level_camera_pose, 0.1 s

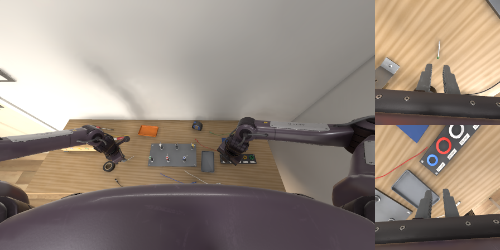R 203 671 208, 0 100 0, 71 0 -71, 19. L -382 736 233, 0 100 0, 59 0 -81, 19. Base. Head 0 57. Camera 785, 0 84 54, 100 0 0
R551668302500600500571500429019 L404684308500600500559500419019 B500500500 E500500

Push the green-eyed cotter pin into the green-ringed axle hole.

L405685308500600500560500420019
